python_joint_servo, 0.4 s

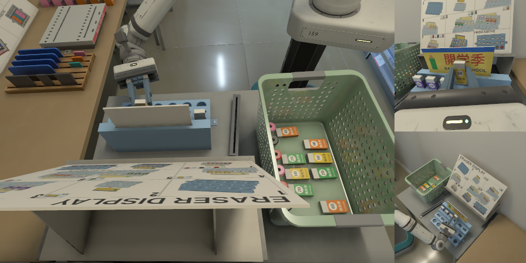R joints 55 70 61 -93 -84 50, 650 -446 969, 84 54 -10, 54 -84 0, 27. Torso joints 528. Camera 932 -164 1427, -45 -22 -86, -32 94 -7
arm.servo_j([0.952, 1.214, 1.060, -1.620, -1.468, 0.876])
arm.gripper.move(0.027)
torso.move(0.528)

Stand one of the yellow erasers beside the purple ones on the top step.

arm.servo_j([0.956, 1.252, 1.028, -1.613, -1.491, 0.872])
arm.gripper.move(0.000)
